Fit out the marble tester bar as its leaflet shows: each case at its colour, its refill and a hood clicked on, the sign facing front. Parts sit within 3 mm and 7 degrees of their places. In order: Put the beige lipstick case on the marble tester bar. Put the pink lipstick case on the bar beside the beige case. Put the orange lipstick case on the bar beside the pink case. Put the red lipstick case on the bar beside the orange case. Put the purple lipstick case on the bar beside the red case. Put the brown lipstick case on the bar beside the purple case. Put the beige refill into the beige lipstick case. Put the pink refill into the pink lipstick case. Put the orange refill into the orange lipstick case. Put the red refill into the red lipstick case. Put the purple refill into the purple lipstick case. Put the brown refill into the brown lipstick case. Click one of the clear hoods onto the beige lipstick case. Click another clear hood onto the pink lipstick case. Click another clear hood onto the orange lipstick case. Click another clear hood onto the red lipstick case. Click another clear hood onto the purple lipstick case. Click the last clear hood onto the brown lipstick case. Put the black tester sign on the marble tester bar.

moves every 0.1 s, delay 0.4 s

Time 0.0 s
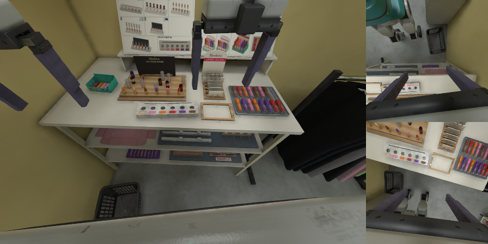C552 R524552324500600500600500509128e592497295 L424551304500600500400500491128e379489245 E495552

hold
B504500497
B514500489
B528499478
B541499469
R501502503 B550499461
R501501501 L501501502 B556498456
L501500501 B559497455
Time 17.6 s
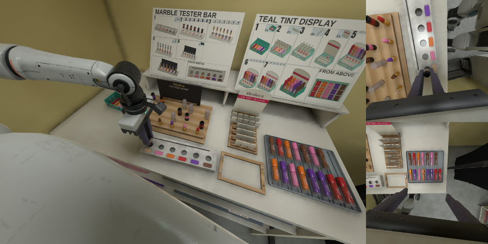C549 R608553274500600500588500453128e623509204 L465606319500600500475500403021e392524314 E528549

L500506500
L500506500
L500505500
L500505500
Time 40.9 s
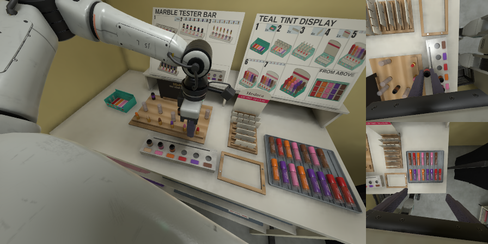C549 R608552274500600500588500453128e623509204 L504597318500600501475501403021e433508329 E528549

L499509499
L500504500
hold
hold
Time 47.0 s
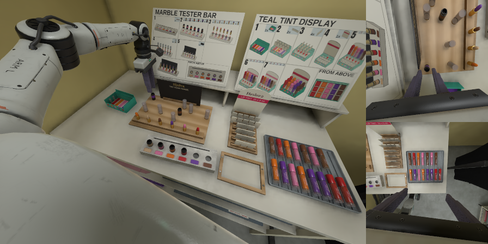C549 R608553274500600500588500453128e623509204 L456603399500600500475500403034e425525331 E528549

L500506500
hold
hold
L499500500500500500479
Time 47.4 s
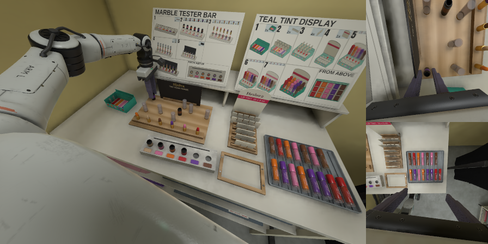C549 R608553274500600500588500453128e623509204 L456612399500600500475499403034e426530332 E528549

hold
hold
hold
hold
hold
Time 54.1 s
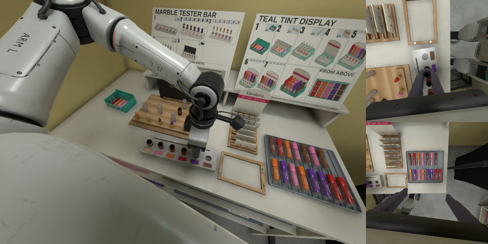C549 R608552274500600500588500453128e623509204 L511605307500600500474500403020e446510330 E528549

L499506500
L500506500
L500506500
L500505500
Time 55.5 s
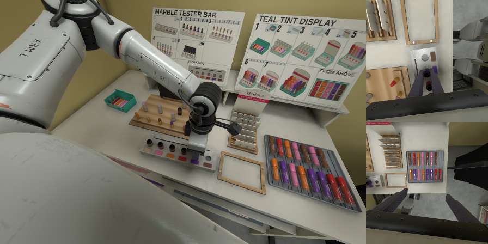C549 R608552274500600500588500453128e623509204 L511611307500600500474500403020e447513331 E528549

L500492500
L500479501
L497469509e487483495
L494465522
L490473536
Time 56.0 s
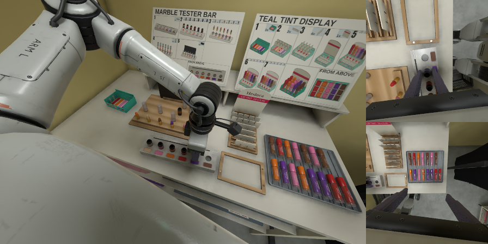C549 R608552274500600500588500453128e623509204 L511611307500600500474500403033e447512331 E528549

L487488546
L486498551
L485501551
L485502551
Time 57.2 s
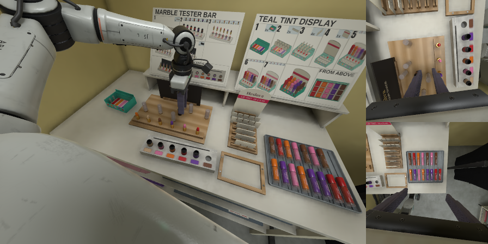C549 R608552274500600500588500453128e623509204 L498597357500600499474499403033e429514330 E528549

hold
hold
hold
hold
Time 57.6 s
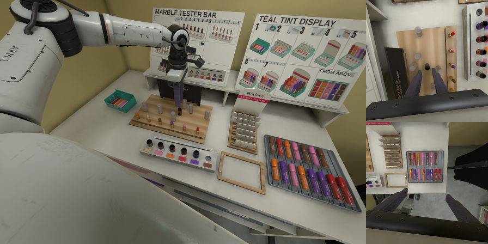C549 R608553274500600500588500453128e623509204 L494600368500600499474499403033e431518331 E528549

L501507498
L502515497
L501522498
L501525500
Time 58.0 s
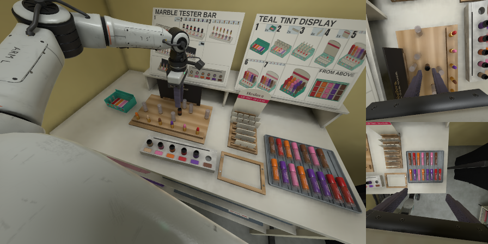C549 R608553274500600500588500453128e623509204 L494600368500600500474500403033e431518331 E528549

L500521500
L500514500
hold
L500501500
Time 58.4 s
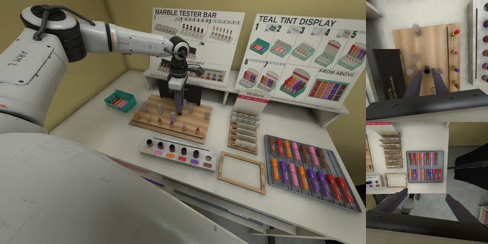C549 R608552274500600500588500453128e623509204 L495609367500600500474500403033e432522332 E528549

hold
L500500500500500500480
hold
hold
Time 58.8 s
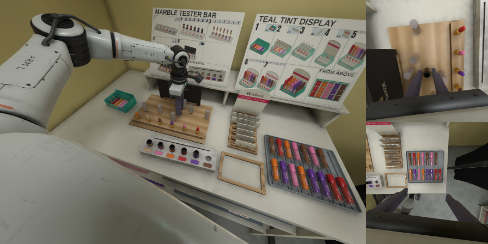C549 R608553274500600500588500453128e623509204 L495613367500600500474500403033e432523333 E528549

hold
hold
hold
L500493500500500500492
L500481500e499488498
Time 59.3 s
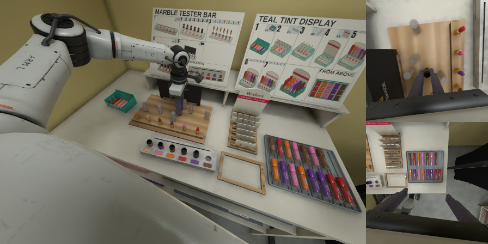C549 R608552274500600500588500453128e623509204 L495613367500600500474500403020e432523333 E528549

L501469497
L504460491500500500500
L509462481
L514474468
L518487458
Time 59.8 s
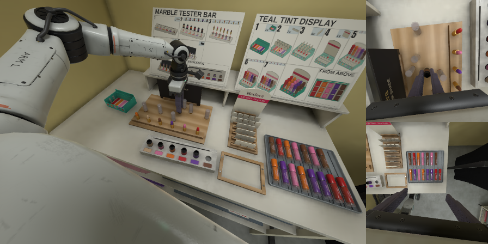C549 R608553274500600500588500453128e623509204 L495605367500600500474500403020e431519332 E528549

L520496455
L521500454e512490499
L521500454
L520500454
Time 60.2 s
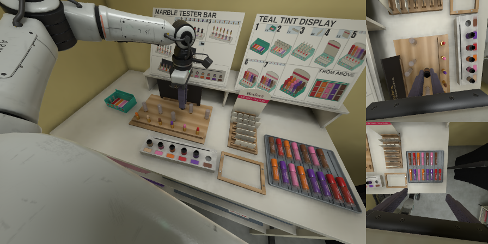C549 R608553274500600500588500453128e623509204 L500593356500600501475501403020e430513330 E528549

L520500454
L521500455
L521500455
L520505456e529493496
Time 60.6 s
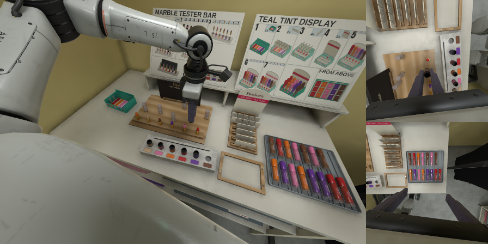C549 R608553274500600500588500453128e623509204 L509593336500600501474500403020e435509330 E528549

L519512459e531495495
L514520469e526504498
L507525483
L502523494
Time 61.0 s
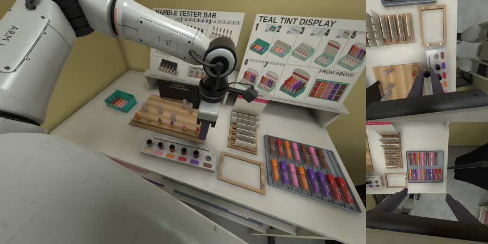C549 R608553274500600500588500453128e623509204 L518593315500600500474500403020e446506329 E528549

L501515499
L500507500
L500502500
hold
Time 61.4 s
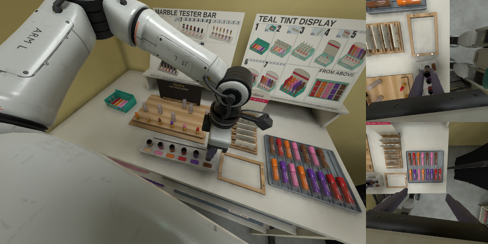C549 R608552274500600500588500453128e623509204 L523602304499600500474500403020e457507328 E528549

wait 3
L500501501
L500502501
L500504500
L500505500
L500505500
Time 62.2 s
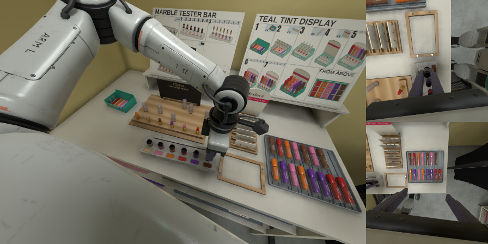C549 R608552274500600500588500453128e623509204 L523605304500600500474500403020e458509329 E528549

L500505500
L500506500
L500506500
L500505500
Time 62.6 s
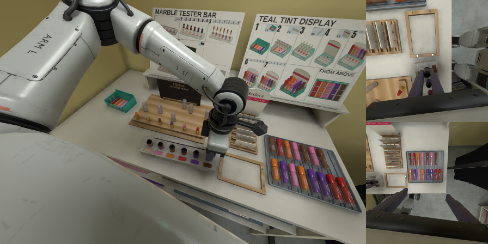C549 R608552274500600500588500453128e623509204 L523607304500600500474500403020e459510329 E528549

L500505500
L500505500
L500504500
hold
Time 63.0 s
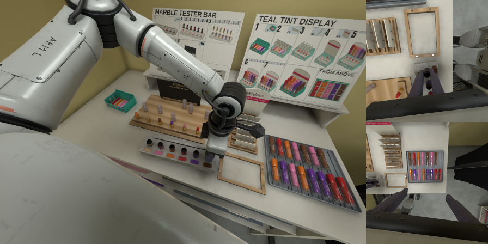C549 R608552274500600500588500453128e623509204 L523609304500600500474500403020e459511329 E528549

hold
L500501500500500500514
hold
hold
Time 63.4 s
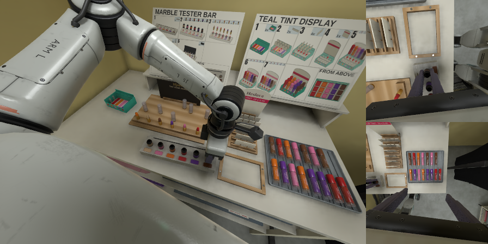C549 R608552274500600500588500453128e623509204 L523611304500600500474500403020e460513329 E528549

hold
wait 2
L499494500500500500496
L497483502
L491475507
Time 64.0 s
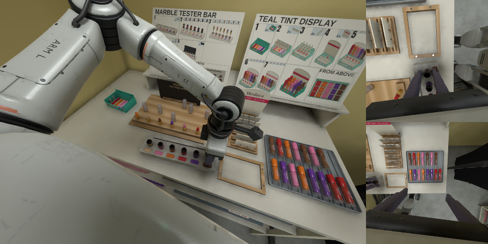C549 R608552274500600500588500453128e623509204 L523612304500600500474500403034e460513329 E528549

L481473515
L470478522e460488500
L464488526
L462496528
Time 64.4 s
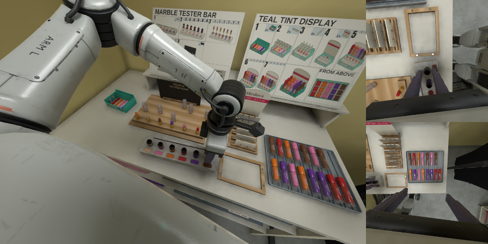C549 R608552274500600500588500453128e623509204 L522607305500600500474500403034e458511329 E528549

L461498530
L461498530
L461499529e458506491
L461499529e460506489
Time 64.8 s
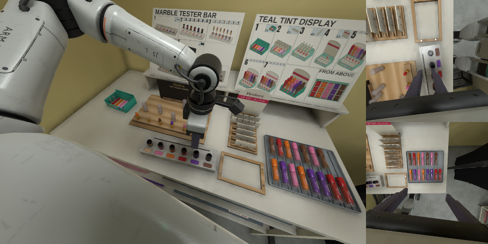C549 R608553274500600500588500453128e623509204 L509599315501600500474500403030e441507329 E528549

L461498529e462509488
L461498529e465510487
L461499529e468510486
L461499529
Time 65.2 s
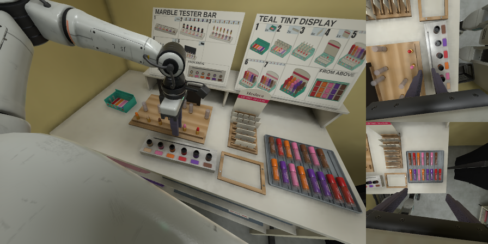C549 R608552274500600500588500453128e623509204 L489598330501600500474500403030e416511325 E528549

L461498529
L464499527
L470501523e484515491
L479504516e491511495
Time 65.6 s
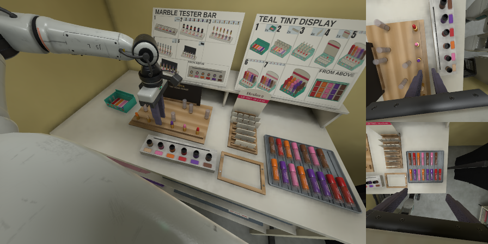C549 R608553274500600500588500453128e623509204 L473598341501600500474500403030e404515321 E528549

L490509507
L499509501
hold
hold
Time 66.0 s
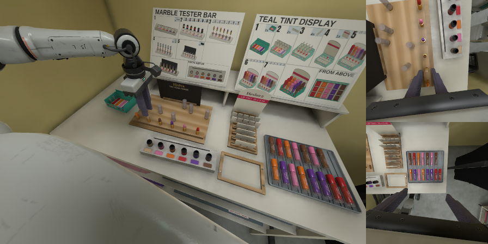C549 R608553274500600500588500453128e623509204 L459598352501600499475500403030e394521315 E528549

hold
hold
hold
L500507500
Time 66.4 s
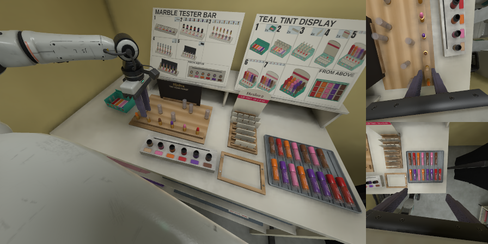C549 R608553274500600500588500453128e623509204 L457600353500600500474500403030e394522315 E528549

L501516500
L501523500
L500525499
L500521499
L500514500
hold
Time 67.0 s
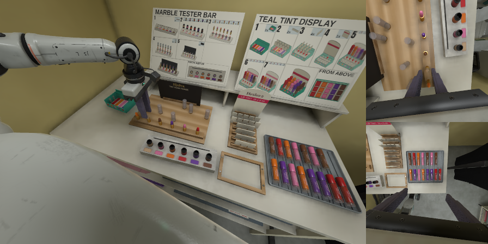C549 R608553274500600500588500453128e623509204 L458604353500600500474500403030e394523316 E528549

L500501500
L500500500500500500477
hold
hold
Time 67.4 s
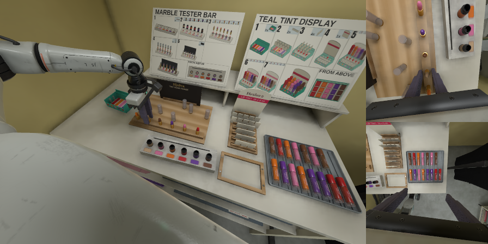C549 R608553274500600500588500453128e623509204 L458613353500600500475500403030e395525317 E528549

hold
hold
hold
L500499500
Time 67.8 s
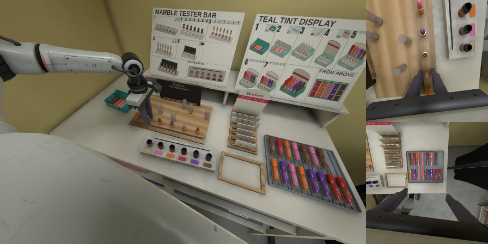C549 R608553274500600500588500453128e623509204 L458613353500600500475500403020e395525317 E528549

L500490500
L501480498
L503474487
L506472473500500500500
L508478462e491494491
L509486454
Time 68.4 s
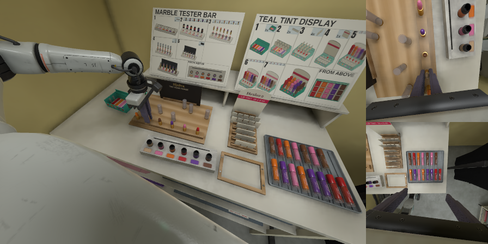C549 R608553274500600500588500453128e623509204 L458611353500600500475500403014e395525316 E528549

L511490452
L510492454
L508498463
L506504475
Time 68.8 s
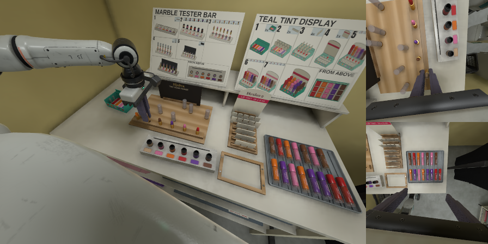C549 R608553274500600500588500453128e623509204 L460600342500600501475501403014e391523313 E528549

L503508487
L501508496
L500505500
hold
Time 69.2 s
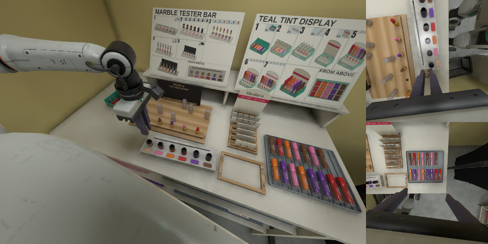C549 R608552274500600500588500453128e623509204 L464597323500600501475501403014e390522312 E528549

hold
hold
hold
L500501499
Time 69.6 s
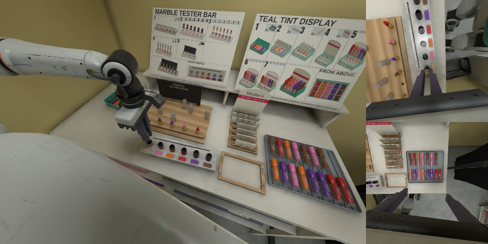C549 R608552274500600500588500453128e623509204 L465600319500600500474500403014e391523313 E528549

L500503499
L500506499
L500508500
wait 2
L500500500
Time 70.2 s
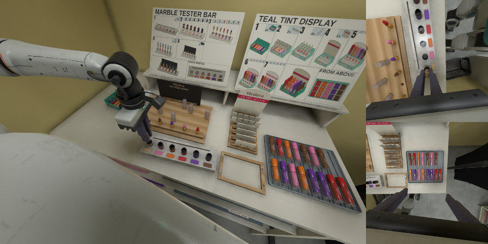C549 R608552274500600500588500453128e623509204 L465601319500600500475500403014e391523313 E528549

hold
L500501500
L500505500
L500509500
L500509500
L500508500
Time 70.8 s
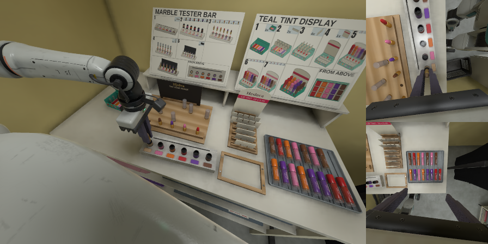C549 R608552274500600500588500453128e623509204 L465602319500600500474500403014e391524313 E528549

L500505500
L500501500
L500500500
hold
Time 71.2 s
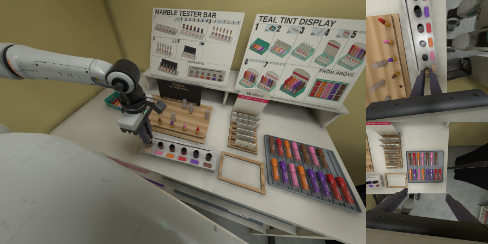C549 R608552274500600500588500453128e623509204 L465605320500600500474500403014e391524314 E528549

hold
L500500500500500500516
hold
hold
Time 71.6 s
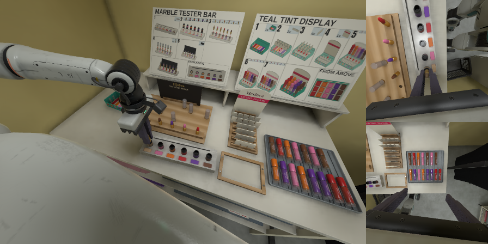C549 R608552274500600500588500453128e623509204 L465604319500600500475500403014e391524313 E528549

hold
L500493500
L500481500e498492497
L502469501
L506459503
